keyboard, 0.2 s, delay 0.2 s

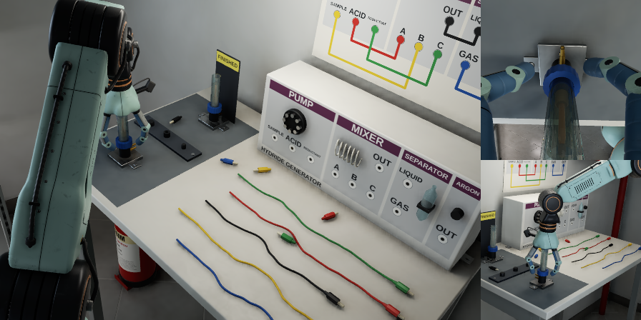R -231 719 989, 0 100 1, 30 1 -95, 61, tips 0 -40 147, 36 14 146, -29 24 146. Base. Camera 1641, 5 61 79, 100 -8 0

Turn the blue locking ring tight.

> r37 q2 z9 middle 1 -1 -1
